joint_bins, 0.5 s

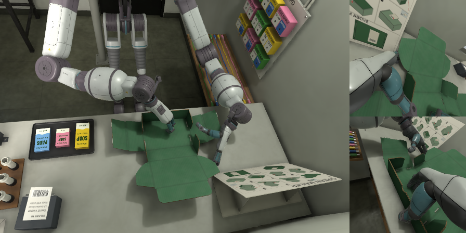R joints 63 21 -61 103 42 -75 28, 623 119 30, -15 2 -99, 76 64 -10, 90, tips 21 3 153, 30 113 155, 5 114 154. L joints 46 29 -6 77 72 -73 32, 793 271 56, -13 -86 -49, -93 -6 36, 119, tips 21 45 130, 29 -161 130, 5 -160 131. Torso joints 509. Base. Camera 1132 -73 1005, -46 23 -86, 19 97 16

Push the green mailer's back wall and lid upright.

129 127 129 127 130 126 129 191 128 128 128 128 128 128 128 127 128 108 126 129 161 120 138 139 255 128 128 128 129 130 129 128 128 128 128 128 128 128
